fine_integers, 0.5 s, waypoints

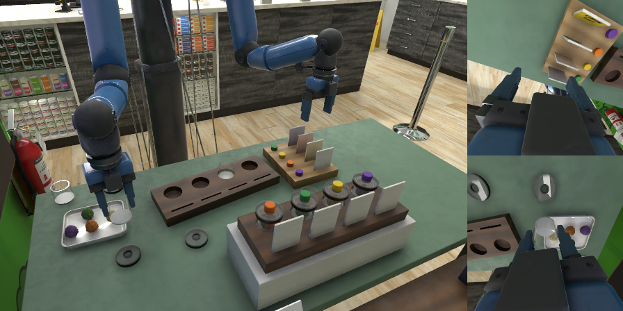R 468 -365 960, 0 0 -100, -6 -100 0, 49. L 456 296 1012, 0 0 -100, 0 -100 0, 94. Base. Camera 1057 -446 1466, -68 47 -56, 56 83 1
46816,-36462,95951,31366,-1017,56,4884,45553,29621,101165,-31409,9,10,9400,0,0,0

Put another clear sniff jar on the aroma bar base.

43585,-24808,96219,31433,-1012,19,3914,45538,29622,101172,-31413,9,-1,9400,14,0,-1
